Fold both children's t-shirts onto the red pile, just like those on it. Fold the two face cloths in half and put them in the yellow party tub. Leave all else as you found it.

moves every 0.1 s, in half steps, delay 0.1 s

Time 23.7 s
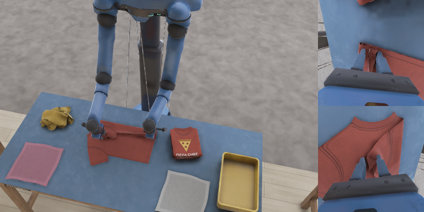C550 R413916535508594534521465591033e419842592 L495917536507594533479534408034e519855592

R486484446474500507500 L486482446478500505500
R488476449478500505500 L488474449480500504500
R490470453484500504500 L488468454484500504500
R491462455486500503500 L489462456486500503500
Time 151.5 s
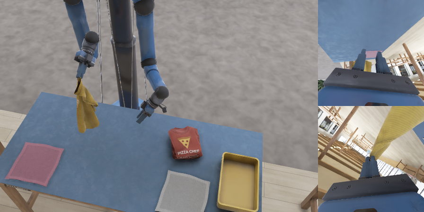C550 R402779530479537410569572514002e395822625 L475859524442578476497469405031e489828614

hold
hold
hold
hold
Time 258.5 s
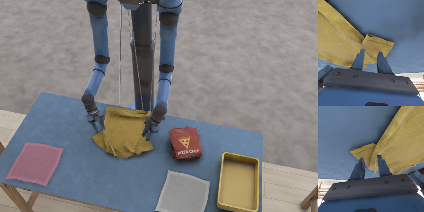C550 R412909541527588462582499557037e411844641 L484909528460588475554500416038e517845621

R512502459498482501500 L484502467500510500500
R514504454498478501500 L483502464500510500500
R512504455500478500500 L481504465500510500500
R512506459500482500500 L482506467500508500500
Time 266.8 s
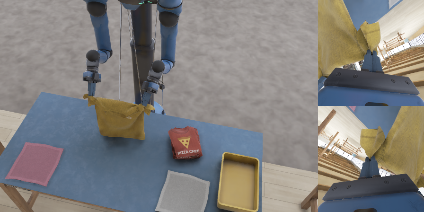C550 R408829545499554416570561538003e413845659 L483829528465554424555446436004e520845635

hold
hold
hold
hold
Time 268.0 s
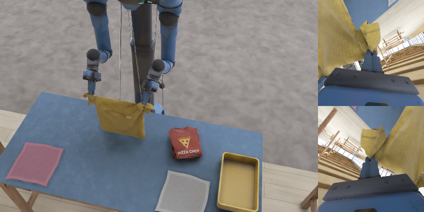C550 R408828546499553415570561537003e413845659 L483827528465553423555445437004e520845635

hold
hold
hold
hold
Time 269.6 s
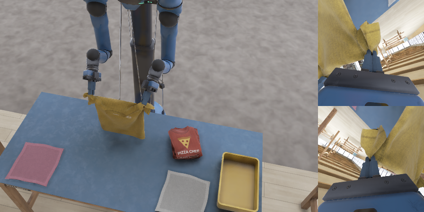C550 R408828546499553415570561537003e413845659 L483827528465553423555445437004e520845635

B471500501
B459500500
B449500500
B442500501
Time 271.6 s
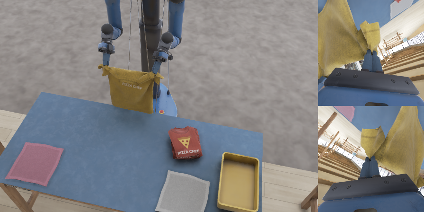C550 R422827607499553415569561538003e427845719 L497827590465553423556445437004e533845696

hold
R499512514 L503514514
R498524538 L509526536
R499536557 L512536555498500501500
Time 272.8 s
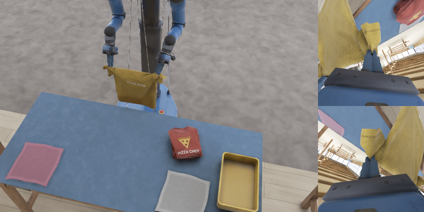C550 R425855633503564423571553547003e430835755 L502855616465564432553454429004e541835730

R505572529522496495500 L506572528520504496500
R504572520524496494500 L504570520523504496500
R502566512522498495500 L505566513523502496500
R500552509518498495500 L502554508519502497500
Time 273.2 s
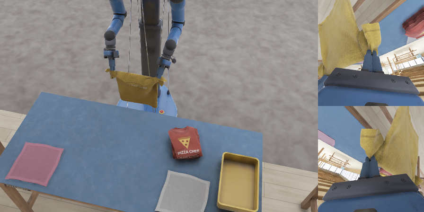C550 R426870639508575435572541556003e432834757 L504870622465575444550465421004e540834733

R501536506511498496500 L501538506512502498500
R500518504506498499500 L502518504
L501504502502500499500
hold
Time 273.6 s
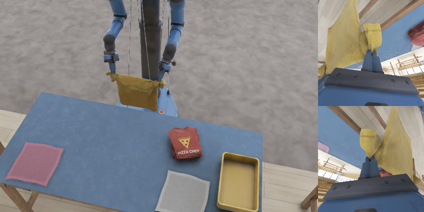C550 R426877640510580441572535560003e433835754 L504877623465580450549470418004e539835731

hold
hold
hold
hold
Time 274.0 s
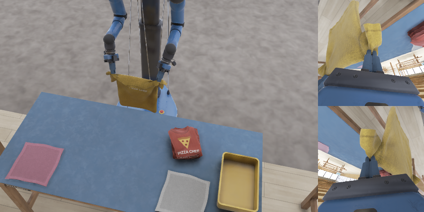C550 R426877640510580441572535560003e433835754 L504877623466580450549470418004e539836730

hold
hold
hold
hold
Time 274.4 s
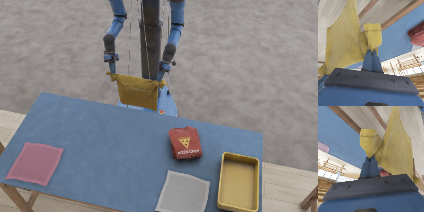C550 R426877640510580441572535560003e433835754 L504877623466580450549470418004e539836730

hold
hold
hold
hold
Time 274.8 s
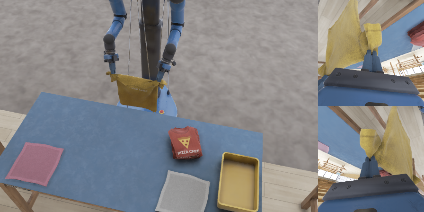C550 R426877640510580441572535560003e433835754 L504877623466580450549470418004e539836730

hold
hold
hold
hold
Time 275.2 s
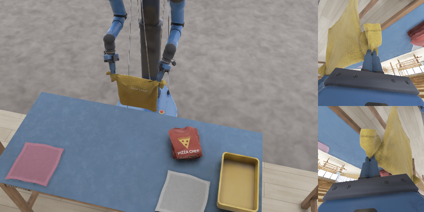C550 R426877640510580441572535560003e433835754 L504877623466580450549470418004e539836730

hold
hold
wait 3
B503500500
B509500500
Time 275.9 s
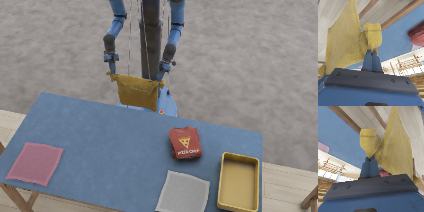C550 R426877640510580441572535560003e433835754 L504877623466580450549470418004e539836730

B516500500
B522500500
B528500500
B533500500
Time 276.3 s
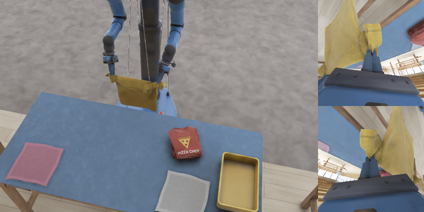C550 R425877635510580440572536560003e431835748 L503877617466580450549470418004e538836724

L501500497 B537501500
B539501500
B541500500
B543500500
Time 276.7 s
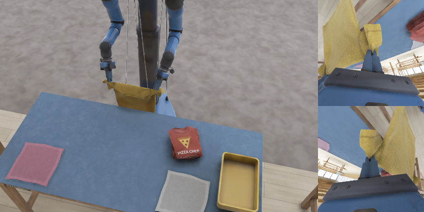C550 R421877618510580441572535560003e428835732 L500877601466580450549470418004e535836708

B543500500
B541500500
B539500501
B536501501
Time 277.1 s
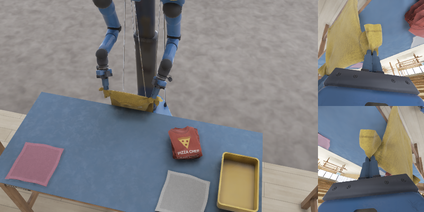C550 R417877600510580441572535560003e424835713 L496877582466580451549470418004e531836690

B532501500
B526500500
B521500500
B515500500
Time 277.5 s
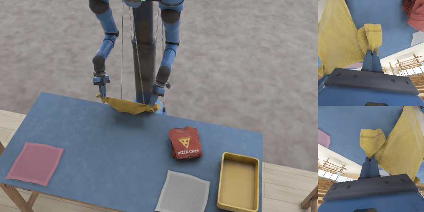C550 R415877585510580441572535560003e422835699 L493878568466580451549470418004e528836676

B509500500
hold
hold
R502498504
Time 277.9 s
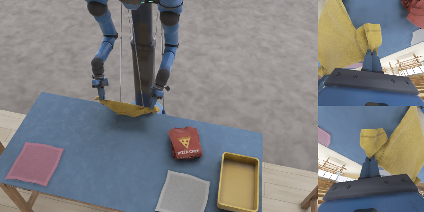C550 R414877581510580441572535560003e421835694 L492877563466580451549470418004e527836671

hold
hold
hold
hold
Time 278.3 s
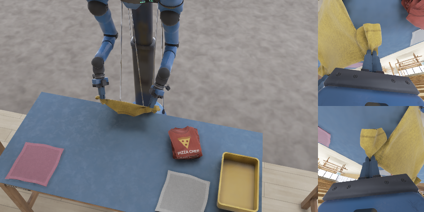C550 R414877581510580441572536560003e421835695 L492877564466580450549470418004e527836672

hold
hold
R495506487502500499500 L497506486
R490514469504500498500 L492514468503500501500
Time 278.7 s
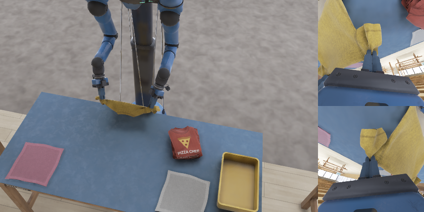C550 R414877581510580441572535560003e420835695 L492877564466580450549470418004e527836671

R487522455505500497500 L487522452507502501500
R484528445505498497500 L485528444509502500500
R483530441507498496500 L484528442506502499500
R483528443507500496500 L485526444506502499500
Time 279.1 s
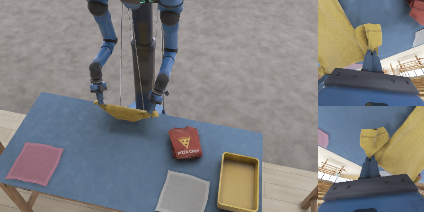C550 R411882572512581443572532562003e420840683 L490882555465582454549474417004e525840660

R484526445506500499500 L485526444507502501500
R484526445505498497500 L487526443507502501500
R485526444505498497500 L487526443507500501500
R485526444505500497500 L487528443504500500500
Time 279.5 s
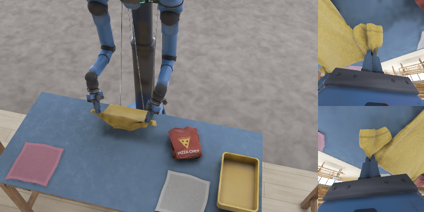C550 R408888559515584447572527564003e417844667 L486888542464584459547478415004e522844644

R487528443505500497500 L487528443504502500500
R485528444504498498500 L487526443504502500500
R485526444504498498500 L489526442504500500500
R485526444504500498500 L488528445503500501500
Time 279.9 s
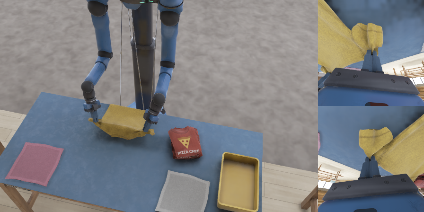C550 R405895546517585451572523565003e414845653 L483895529464585463547482413004e519845629

R487526443504500498500 L487526443503500501500
R487526443504500498500 L489526442504502500500
R486524446504500498500 L491524446504502500500
R487522452 L492522452503500501500
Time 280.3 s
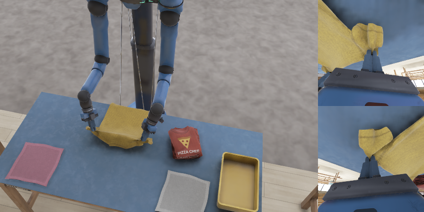C550 R402901533519586453572520566003e410844638 L481901516463586465546485413004e517844614

R490516465502498499500 L491516464501500502500
R495510478 L495510478
R497504490 L499504489500500500500
R499500498
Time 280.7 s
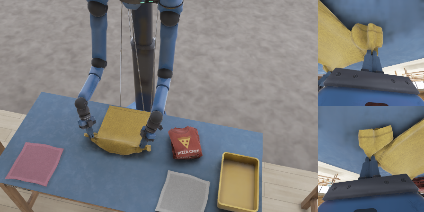C550 R400905525520587455572518567003e407841628 L479905507462586467546487412004e515841604

hold
hold
hold
hold
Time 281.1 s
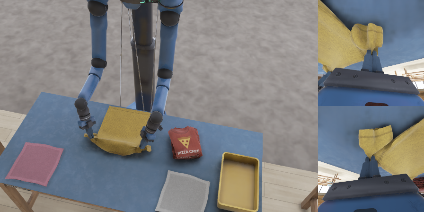C550 R400905524520587455572518567003e407841627 L479905507462586467546487412004e515841604

hold
hold
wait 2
R503504505 L499504507501500497500
R508508510504502503500 L498508513502500495500
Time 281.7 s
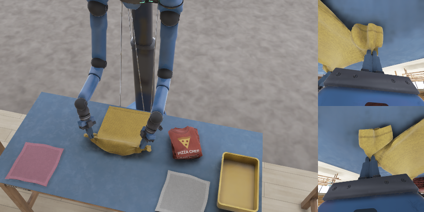C550 R400905524520587455572518567003e407841627 L479905507462586467546487412004e515841604

R510512515505502504500 L498512517503500494500
R511516517506500506500 L497516520502498492500
R511518517506500506500 L497520520502498492500
R509520513504502507500 L497520515502500492500
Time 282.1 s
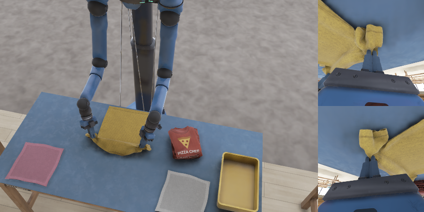C550 R402908527517589457572518567003e409842629 L478908510467589468546486412004e514841606

R508522510503502505500 L498520513502500492500
R507522508503500505500 L497522511501500493500
R507522508501500506500 L498522508499498494500
R506522506501502506500 L497522506499498494500
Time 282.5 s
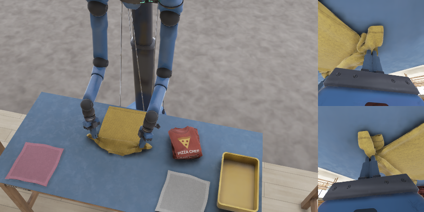C550 R404913529513590459572520567003e410842630 L478913513472591469545484412004e513842607

R504516503 L498516505
R503512501502500504500 L499510503499500498500
L500506500499500498500
L500502500
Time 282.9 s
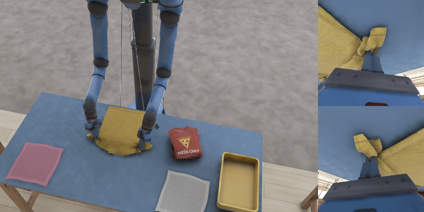C550 R405917530509591460571522567003e411842630 L477917514475591468545482413004e513842607

hold
hold
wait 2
R494500497499500498500 L502500492
R487500489 L507500483499500503500
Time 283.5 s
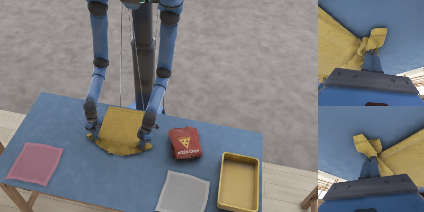C550 R405917530509591460571522567003e411842630 L477917514476592468545481413004e513842607

R483500482498500496500 L507500476500500504500
R483500477498500496500 L506500474500500504500
R483500477 L504498470499500503500
R487498475497500499500 L503500471499500503500
